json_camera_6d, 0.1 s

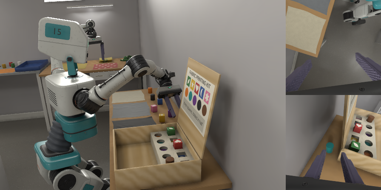R 184 99 1271, 30 83 -46, -93 15 -32, 43. L -361 -264 1835, 5 94 32, -82 22 -52, 128. Base. Camera 642, -5 -94 -33
{"right": {"position": [0.184, 0.099, 1.271], "rotation": [0.197, -0.530, -0.825, -0.934, 0.153, -0.322], "gripper": 0.043}, "left": {"position": [-0.361, -0.264, 1.835], "rotation": [0.566, 0.240, -0.789, -0.823, 0.223, -0.522], "gripper": 0.128}, "base": [0.000, 0.000, 0.000]}

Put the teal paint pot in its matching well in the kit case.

{"right": {"position": [0.202, 0.119, 1.274], "rotation": [0.128, -0.544, -0.829, -0.961, 0.138, -0.239], "gripper": 0.043}, "left": {"position": [-0.361, -0.264, 1.835], "rotation": [0.566, 0.239, -0.789, -0.823, 0.222, -0.523], "gripper": 0.128}, "base": [0.000, 0.000, 0.000]}
